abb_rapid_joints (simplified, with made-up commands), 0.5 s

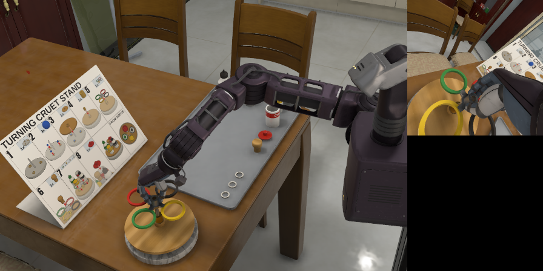R joints 100 12 -99 82 66 -69 70, 593 61 936, 1 1 -100, 99 12 1, 14, tips 12 25 104, 20 51 106, 5 52 105, -9 36 47, -18 35 43. Torso joints 569. Base. Camera 196 894 1901, 22 -73 -65, -97 -21 -9
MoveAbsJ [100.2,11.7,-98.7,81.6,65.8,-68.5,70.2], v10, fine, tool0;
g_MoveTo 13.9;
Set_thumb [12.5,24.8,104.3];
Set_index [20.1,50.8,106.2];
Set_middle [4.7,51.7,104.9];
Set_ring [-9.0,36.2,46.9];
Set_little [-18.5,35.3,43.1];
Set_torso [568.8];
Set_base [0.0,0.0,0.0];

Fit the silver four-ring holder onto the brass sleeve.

MoveAbsJ [96.1,11.5,-100.7,82.7,59.6,-67.0,75.5], v80, fine, tool0;
g_MoveTo 0.0;
Set_thumb [14.4,37.1,100.4];
Set_index [18.0,41.0,103.0];
Set_middle [4.7,47.4,103.1];
Set_ring [-9.1,36.5,46.7];
Set_little [-18.1,35.3,43.1];
Set_base [0.0,0.1,0.0];
